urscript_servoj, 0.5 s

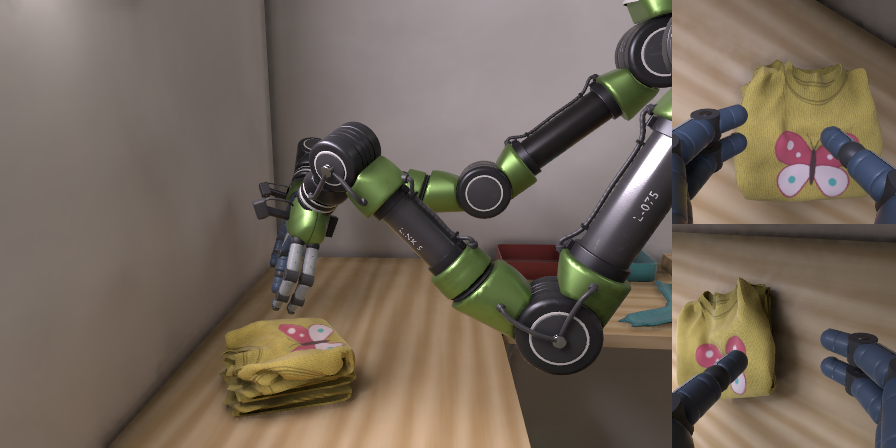R joints -5 44 62 70 -101 79, 712 14 160, 16 53 -83, 46 -78 -41, 54, tips 0 -36 146, 12 35 146, -12 35 147. L joints 2 20 115 26 -94 124, 628 213 169, 33 17 -93, 53 -85 3, 54, tips 0 36 145, 12 -35 147, -12 -35 147. Torso joints 540. Base. Camera 283 991 467, 31 -92 -23, -95 -31 -3
servoj([-0.0953, 0.7754, 1.0744, 1.2268, -1.7584, 1.3827]) # right
rq_move(146) # right
set_thumb([0.000, -0.036, 0.146]) # right
set_index([0.012, 0.035, 0.146]) # right
set_middle([-0.012, 0.035, 0.147]) # right
servoj([0.0343, 0.3484, 2.0003, 0.4518, -1.6407, 2.1644]) # left
rq_move(146) # left
set_thumb([0.000, 0.036, 0.145]) # left
set_index([0.012, -0.035, 0.147]) # left
set_middle([-0.012, -0.035, 0.147]) # left
set_torso([0.540])
set_base([0.000, 0.000, 0.0000])

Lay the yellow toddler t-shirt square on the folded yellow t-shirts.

servoj([-0.2431, 0.7585, 1.0820, 1.0638, -1.7001, 1.5625]) # right
rq_move(144) # right
set_middle([-0.012, 0.036, 0.147]) # right
servoj([0.1796, 0.2558, 1.9923, 0.7278, -1.6626, 2.1895]) # left
rq_move(144) # left
